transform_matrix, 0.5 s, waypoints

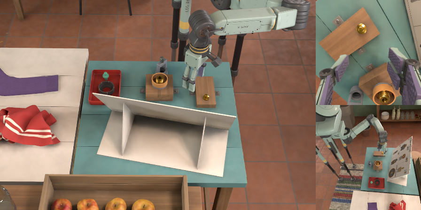R 628 -201 106, 0 -1 -100, 74 -68 0, 68. Camera 1653 -476 1225, -63 9 -77, 12 99 1
matrix: 0.675 0.737 0.001 0.628 0.737 -0.675 -0.006 -0.201 -0.003 0.005 -1.000 0.106; gripper: 0.068

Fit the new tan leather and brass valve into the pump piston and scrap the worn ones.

matrix: 0.676 0.737 0.000 0.647 0.737 -0.676 0.000 -0.156 0.000 0.000 -1.000 0.078
